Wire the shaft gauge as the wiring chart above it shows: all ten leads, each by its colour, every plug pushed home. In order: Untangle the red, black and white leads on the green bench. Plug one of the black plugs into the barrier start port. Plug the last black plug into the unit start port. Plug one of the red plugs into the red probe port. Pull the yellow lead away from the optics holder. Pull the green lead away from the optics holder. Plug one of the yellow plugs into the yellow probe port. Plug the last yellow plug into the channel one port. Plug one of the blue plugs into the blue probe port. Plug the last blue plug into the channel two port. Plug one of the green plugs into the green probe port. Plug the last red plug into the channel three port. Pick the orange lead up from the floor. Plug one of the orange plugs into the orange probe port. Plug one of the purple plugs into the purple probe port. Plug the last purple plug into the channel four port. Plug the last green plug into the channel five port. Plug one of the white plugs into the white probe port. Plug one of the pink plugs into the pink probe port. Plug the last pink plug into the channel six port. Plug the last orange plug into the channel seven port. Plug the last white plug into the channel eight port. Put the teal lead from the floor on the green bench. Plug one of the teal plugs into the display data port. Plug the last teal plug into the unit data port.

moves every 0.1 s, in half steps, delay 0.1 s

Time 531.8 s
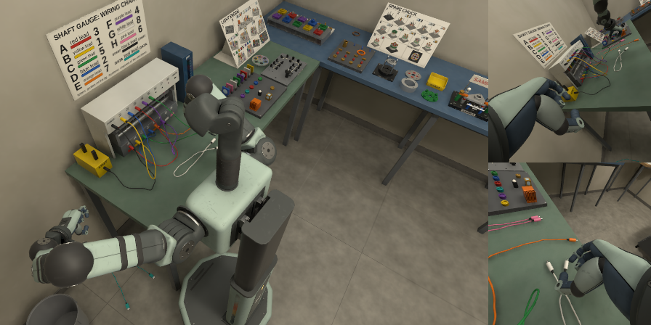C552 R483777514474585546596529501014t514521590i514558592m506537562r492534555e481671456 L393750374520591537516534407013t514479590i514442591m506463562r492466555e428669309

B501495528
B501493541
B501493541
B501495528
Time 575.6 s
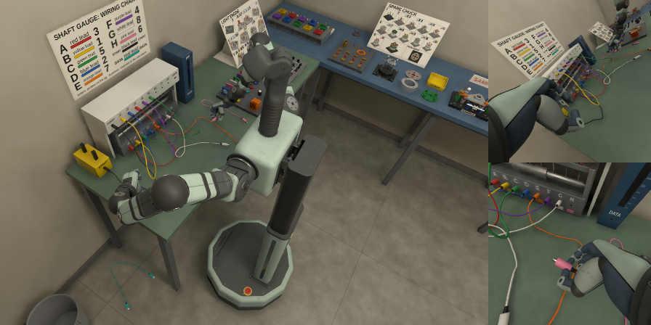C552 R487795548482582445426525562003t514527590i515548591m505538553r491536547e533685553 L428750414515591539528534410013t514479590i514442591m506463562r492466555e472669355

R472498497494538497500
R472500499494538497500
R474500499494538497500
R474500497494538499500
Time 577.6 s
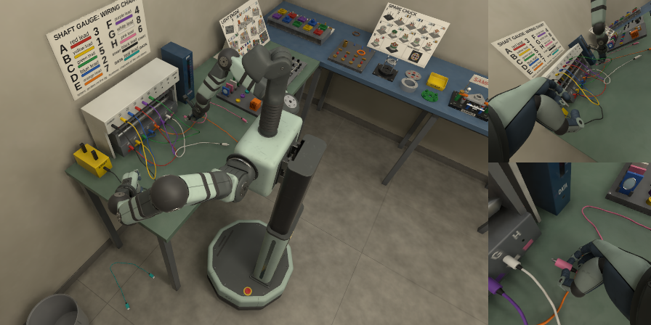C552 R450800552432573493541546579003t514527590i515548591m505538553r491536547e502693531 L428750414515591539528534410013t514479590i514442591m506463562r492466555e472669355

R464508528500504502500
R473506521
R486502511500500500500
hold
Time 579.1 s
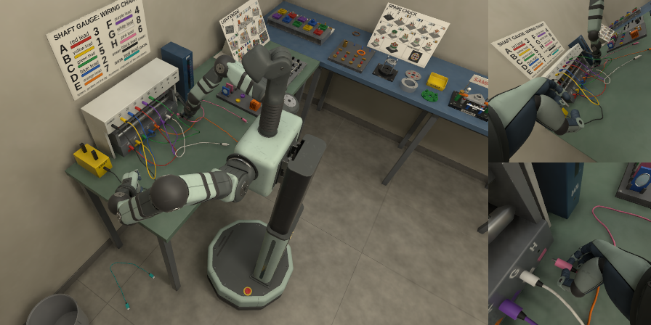C552 R440802558431572496545547576003t514527590i515548591m505538553r491536547e499700530 L428750414515591539528534410013t514479590i514442591m506463562r492466555e472669355

R471500521498508498500
R484498511
R492496509
R495498505
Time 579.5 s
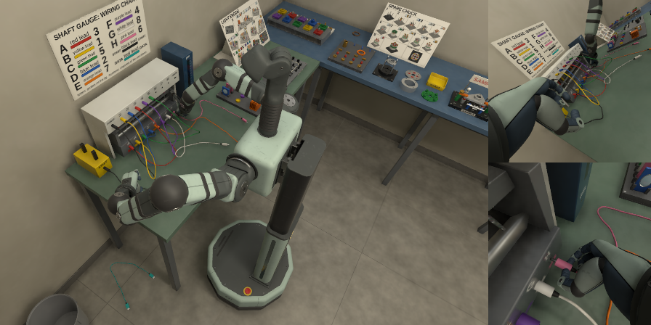C552 R434802562432573499549547573003t514527590i515548591m505538553r491536547e497704529 L428750414515591539528534410013t514479590i514442591m506463562r492466555e472668355

R497498504
hold
Rt502507498i501492496
Rt503509497i502491495
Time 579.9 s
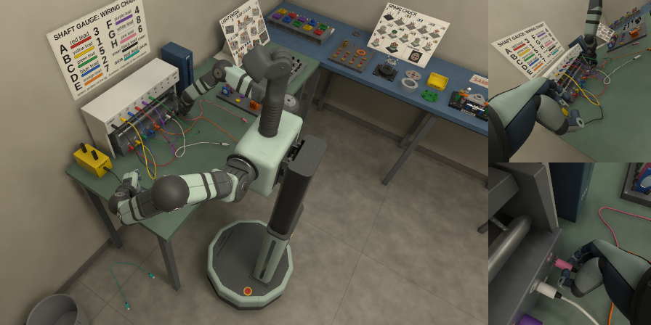C552 R434802562432573499549547573003t514527590i515548591m505538553r491536547e497705529 L428750414515591539528534410013t514479590i514442591m506463562r492466555e472668355

Rt503511496i503489494
R499498504t503513495i503488493
R497498506t503514494i503486492
Rt503515493
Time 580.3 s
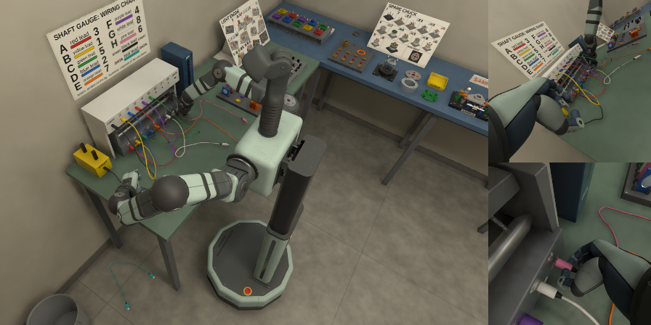C552 R434803562432573499549547574002t514528590i515548591m505538553r491536547e497705529 L428750414515591539528534410013t514479590i514442591m506463562r492466555e472669355

hold
Ri503486491
hold
R497496504t503516492i503485490
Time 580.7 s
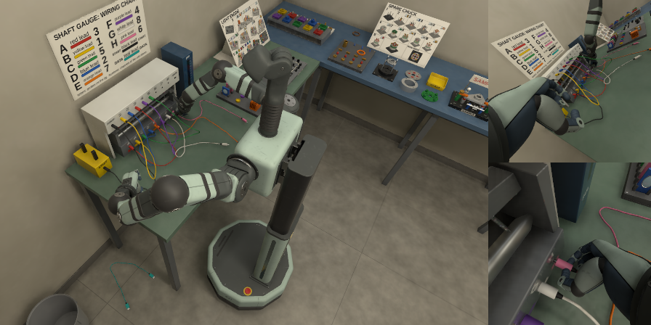C552 R434803562432573499549547574002t514528590i515548591m505538553r491536547e497705529 L428750414515591539528534410013t514479590i514442591m506463562r492466555e472669355

R493496505i503484490
R489494506
R486492508
R484492509
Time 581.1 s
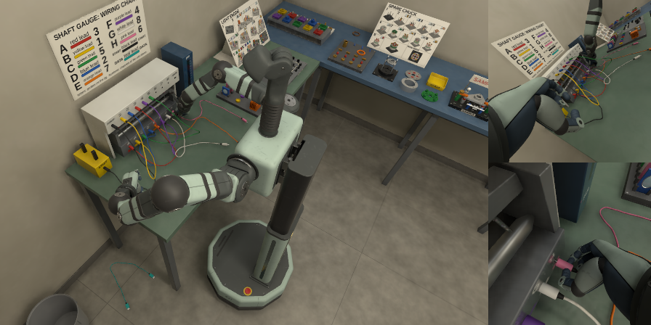C552 R433802562432574498549547573002t513528590i516548591m505538553r491536547e496706528 L428750414515591539528534410013t514479590i514442591m506463562r492466555e472669355

R484492509502500502500
R484494507
hold
hold
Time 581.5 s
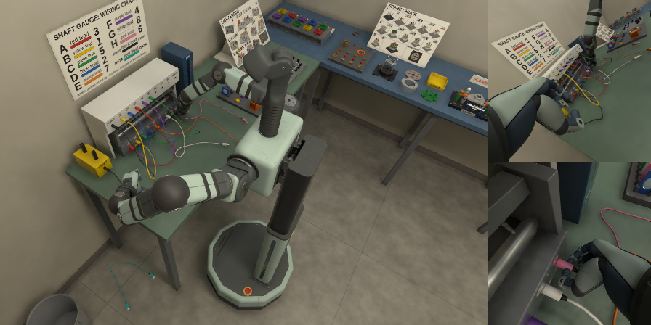C552 R432802563432574499550547573002t513528589i516548591m505538553r491536547e496706528 L428750414515591539528534410013t514479590i514442591m506463562r492466555e472669355

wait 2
R491496504
R493496505
R495498503t505516492i503484489
R497498504
R497498504
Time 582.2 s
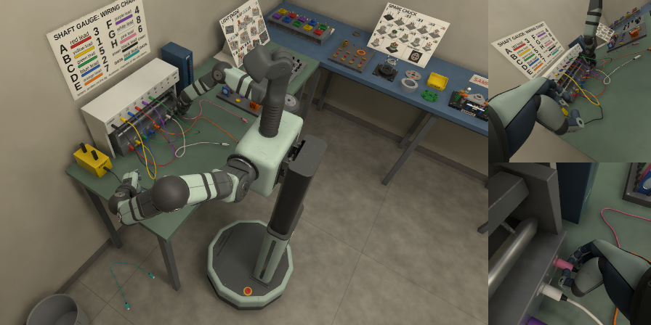C552 R432802563432573499549547573002t514528590i516548591m505538553r491536547e496706528 L428750414515591539528534410013t514479590i514442591m506463562r492466555e472669355

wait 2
Rt502509497i501491496
Rt499500500i500499500
Rt500499500i501500500
Ri500500499
Rt501499499i500500499
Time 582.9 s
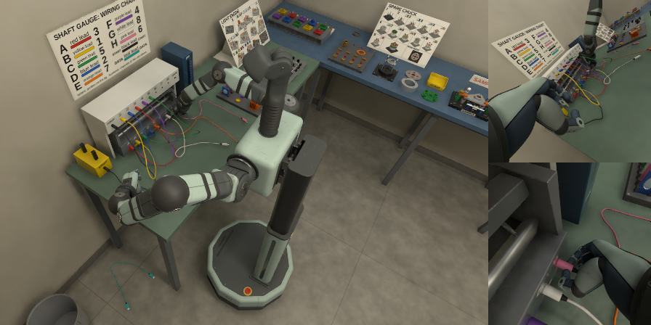C552 R432802563432573499549547574004t513527590i516550592m505538553r491536547e496706528 L428750414515591539528534410013t514479590i514442591m506463562r492466555e472669355

Rt501499500i500501500
Rt500495500i500505500
Rt500492501i499509500m500499504r500499504
Rt500495501m500500505r500498505
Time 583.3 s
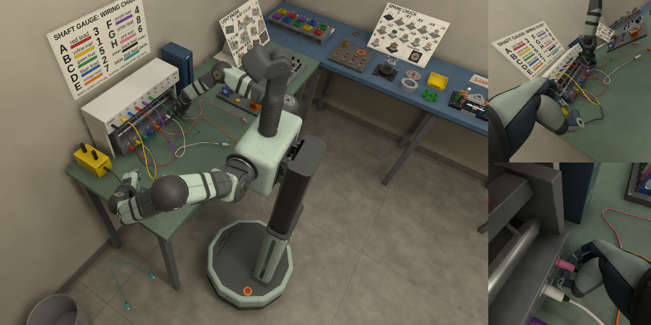C552 R431802563432573499549547574007t514525590i515552592m505538553r491536547e496706528 L428750414515591539528534410013t514479590i514442591m506463562r492466555e472668355

Rt500499501i499503500m500500505r500498506
Rm500500505r500499505
Rm500500504r500500504
Rm500499504r500501503
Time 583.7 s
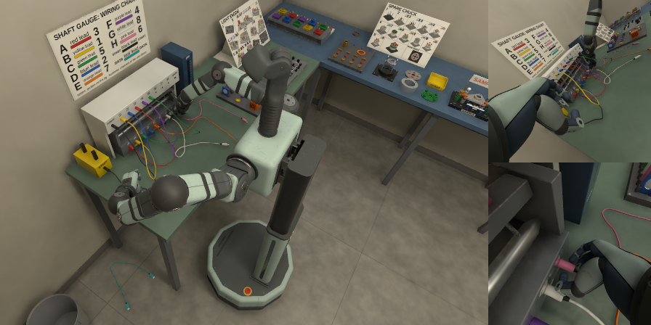C552 R431802563432573499549547574014t514520591i514558591m505537559r492533554e496706528 L428750414515591539528534410013t514479590i514442591m506463562r492466555e472668355

Rm500500503r500501503
Rm500500503
R506498501r500500501
R510492500
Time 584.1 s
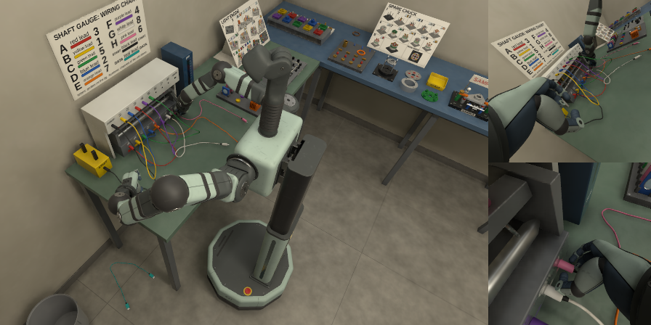C552 R431802563432573499549547574014t514521591i514558591m505536562r492534557e496706528 L428750414515591539528534410013t514479590i514442591m506463562r492466555e472668355

R521484496m499501502r500500499
R534474490m499500500
R546474483500498500500m500500499r500500499
R554476476500496500500e516454503
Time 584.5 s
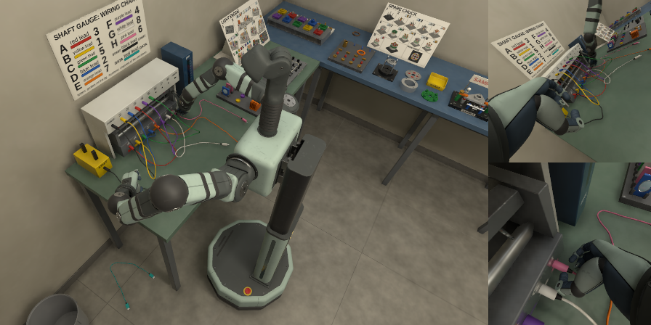C552 R436798562432573499549547574014t514521591i514558591m505537564r492534556e499698530 L428750414515591539528534410013t514479590i514442591m506463562r492466555e472668355

R549484477500488498500
R540490485502480498500
R527496495505470497500
R518498501505464497500
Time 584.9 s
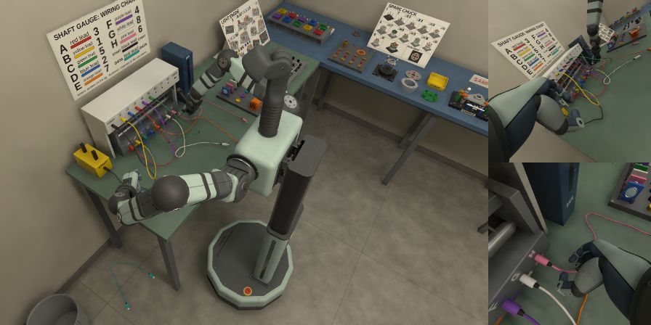C552 R445796558433574493541545579014t514521591i514558591m505537563r492534556e503691532 L428750414515591539528534410013t514479590i514442591m506463562r492466555e472669355

R513498505505460497500
R513498507505460497500
R511498506506460499500
R511498506506460499500
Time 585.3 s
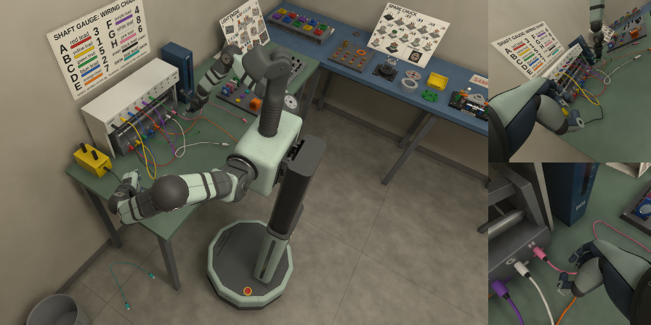C552 R447796558438576480521541588014t514521591i514558591m505537563r492534556e506690534 L428750414515591539528534410013t514479590i514442591m506463562r492466555e472669355

R513498505506460499500
R511498504506460499500
R511498504506460501500
R511498506506460501500
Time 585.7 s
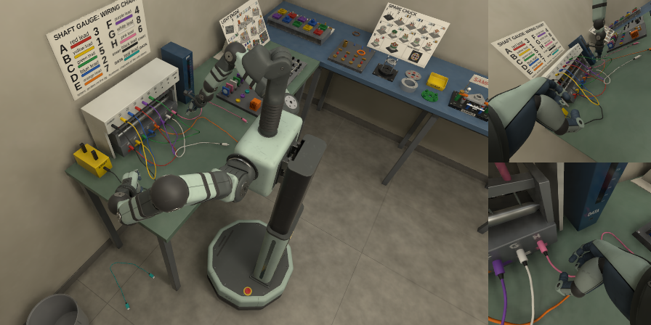C552 R450796559448578465492536593014t514521591i514558591m505537563r492534556e510689539 L428750414515591539528534410013t514479590i514442591m506463562r492466555e472669355

R511498506506460501500
R511500504506460501500
R511500504506460501500
R511498504506460501500
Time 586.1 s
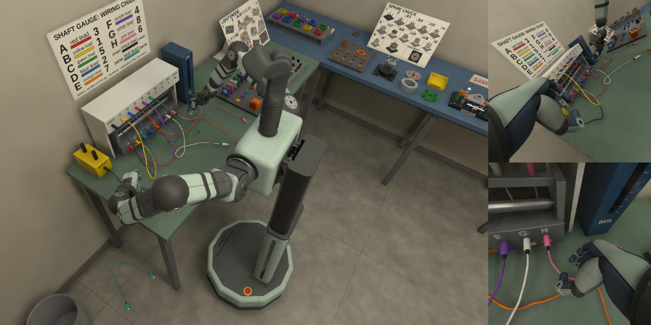C552 R452796559459579455465532588014t514521591i514558591m505537563r492534556e513690542 L428750414515591539528534410013t514479590i514442591m506463562r492466555e472669355

R512498502506460503500
R512500502506460503500
R512500502506460503500
R511498504503460505500
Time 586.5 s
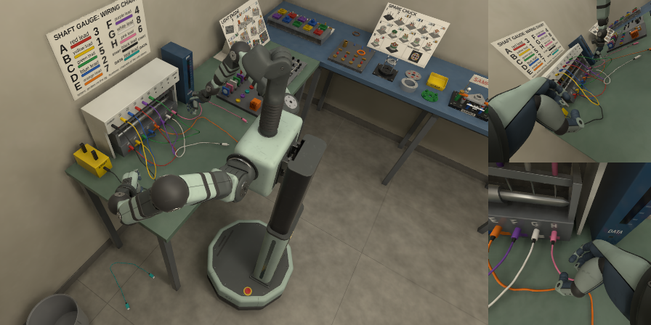C552 R454796560470581449444528578014t514521591i514558591m505537563r492534556e514692544 L428750414515591539528534410013t514479590i514442591m506463562r492466555e472669355

R511498504503470505500
R508498502502484502500
hold
hold
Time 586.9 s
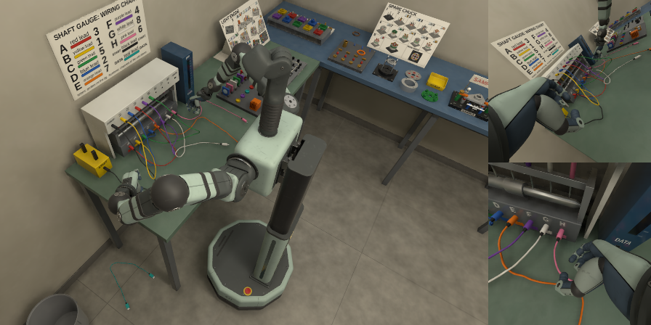C552 R456796560479581446428525565014t514521591i514558591m505537563r492534556e516695547 L428750414515591539528534410013t514479590i514442591m506463562r492466555e472669355

hold
hold
R502500500
Re512504511
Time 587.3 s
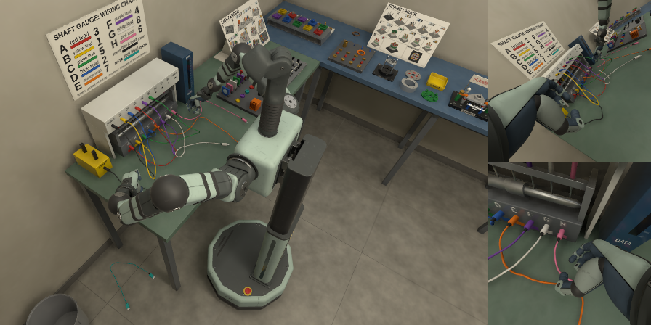C552 R456795560479581446428525565014t514521591i514558591m505537563r492534556e516695547 L428750414515591539528534410013t514479590i514442591m506463562r492466555e472669355

Re532506525
Re543508531
Re543512531
Re541516528
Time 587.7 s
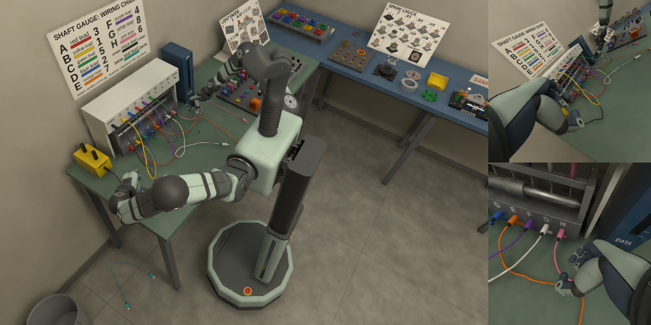C552 R456796560479581446428525565014t514521591i514558591m505537563r492534556e521695551 L428750414515591539528534410013t514479590i514442591m506463562r492466555e472669355

Re540520526
R508500502502492500500e535520521
R522498504504478503500e528514516
R537498507503466505500e522512512
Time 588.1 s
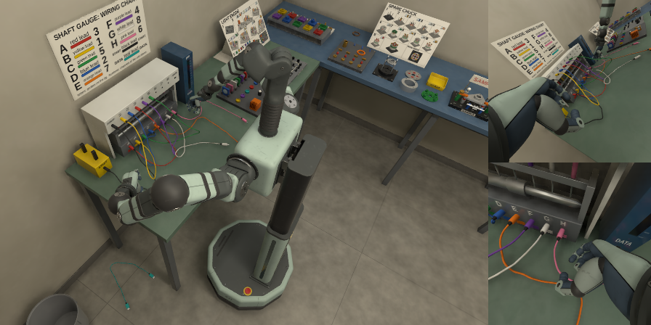C552 R457796561481582446425524562014t514521591i514558591m505537563r492534556e530699556 L428750414515591539528534410013t514479590i514442591m506463562r492466555e472669355

R551498510503460505500e524508511
R557498511503460505500e526508511
R559498512503460505500
R561498512503460507500
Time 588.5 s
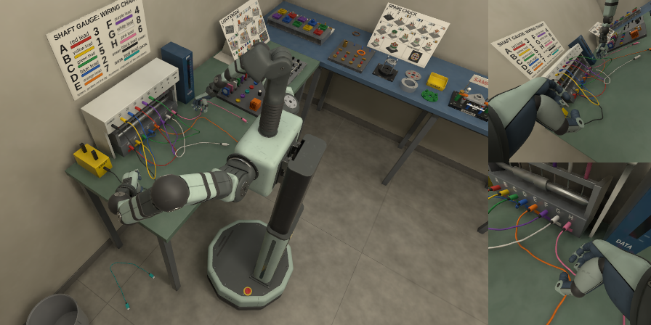C552 R467796563494583444410520540014t514521591i514558591m505537563r492534556e535700559 L428750414515591539528534410013t514479590i514442591m506463562r492466555e472669355

R561500512503460507500
R559500512501460506500
R559498510501460506500
R559498510501460506500
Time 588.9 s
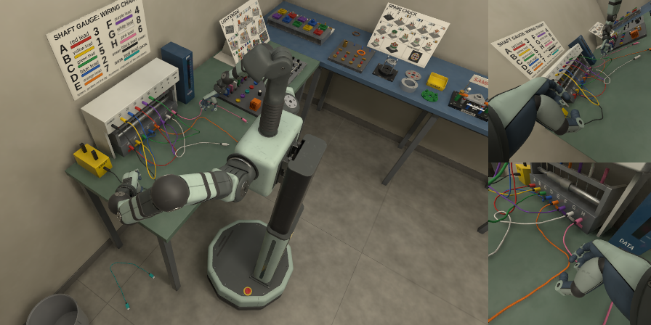C552 R481796566507584446401514509014t514521591i514558591m505537563r492534556e541703561 L428750414515591539528534410013t514479590i514442591m506463562r492466555e472669355

R559498510501460506500
R561500510499460506500
R561498510499460506500
R559498510499460506500
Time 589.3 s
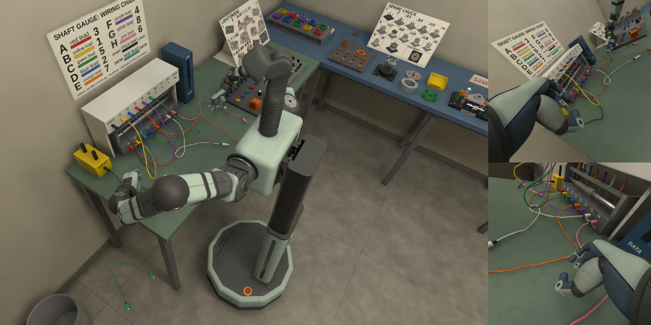C552 R492796568517584449402510484014t514521591i514558591m505537563r492534556e543705562 L428750414515591539528534410013t514479590i514442591m506463562r492466555e472669355

R559498510499460506500
R559500510499460506500
R559498510499460506500
R560498508497460506500
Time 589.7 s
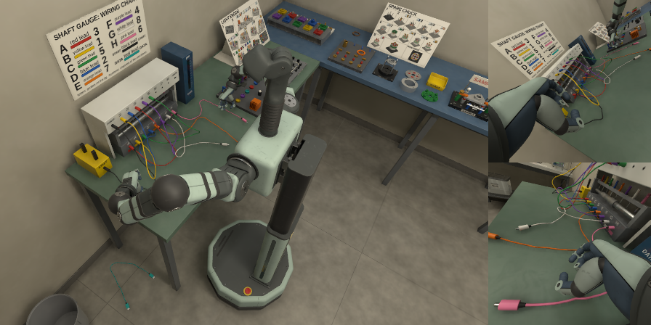C552 R506796572528585456412505453014t514521591i514558591m505537563r492534556e545710564 L428750414515591539528534410013t514479590i514442591m506463562r492466555e472669355

R560498508497460506500
R558504505497464506500
R553512500497468504500
R544520496498476502500
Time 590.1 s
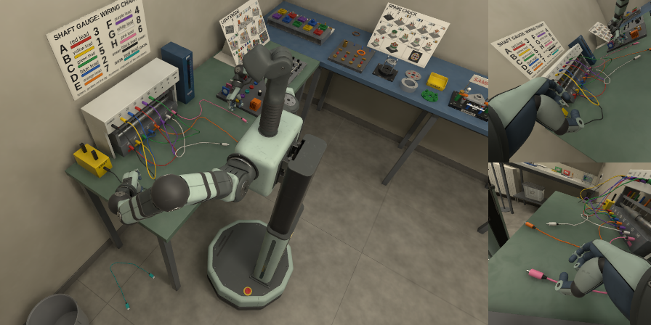C552 R517797573535586462425501434014t514521591i514558591m505537563r492534556e547714564 L428750414515591539528534410013t514479590i514442591m506463562r492466555e472669355

R532524492498486502500
R520520490
R510510492
hold
